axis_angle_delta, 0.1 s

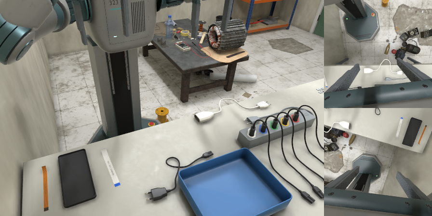R 322 -164 306, 0 0 -100, 0 -100 0, 128. L 391 208 276, 0 0 -100, 0 100 0, 128. Camera 1063 -396 596, -68 41 -61, 51 86 0

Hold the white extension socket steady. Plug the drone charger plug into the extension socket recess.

right position: 0.0 0.0 0.0; gripper: 8.8
left gripper: 8.8
